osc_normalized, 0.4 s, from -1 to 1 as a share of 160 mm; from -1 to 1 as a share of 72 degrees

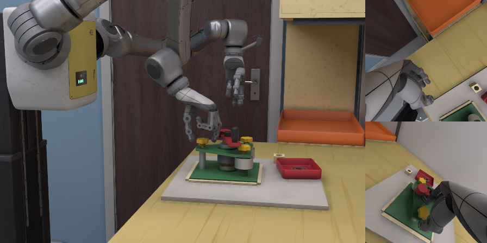R 477 -12 113, 2 0 -100, 100 0 2, 29, tips 13 20 134, 17 82 135, 6 47 80, -11 43 71. L 547 289 188, 0 -71 -71, 0 -71 71, 30, tips 15 -27 135, 26 -74 136, 7 -74 135, -11 -43 71. Base. Camera 675 -1395 411, -18 97 -18, 98 18 0

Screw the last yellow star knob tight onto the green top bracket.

[0.003, -0.001, -0.017, 0.006, 0.002, 0.029, 0.64, 0.010, 0.036, 0.000, 0.005, -0.036, 0.000, 0.000, 0.000, 0.000, 0.000, 0.000, 0.000, 0.000, 0.000, 0.000, 0.000, 0.000, 0.000, 0.42, 0.000, 0.000, 0.000, 0.000, 0.000, 0.000, 0.000, 0.000, 0.000, 0.000, 0.000, 0.000, 0.000, 0.000, 0.000]
